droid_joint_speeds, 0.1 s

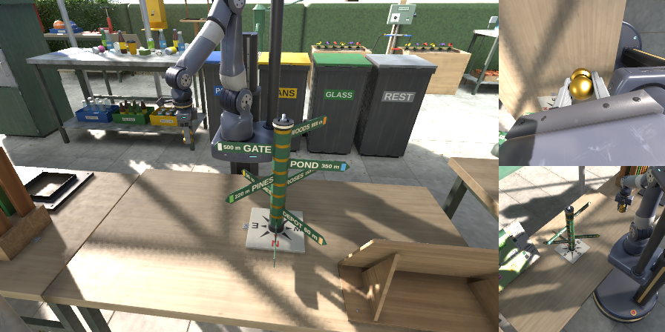R joints 34 8 119 0 55 -139, 281 -148 271, -3 1 -100, -96 -26 2, 37. Torso joints 439. Base. Camera 1167 200 729, -84 -11 -54, -13 99 0

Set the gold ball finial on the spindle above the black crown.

[-0.83, -0.30, -0.35, 0.00, 0.64, -0.02, 0.77, 0.000, 0.000, 0.000, 0.00]
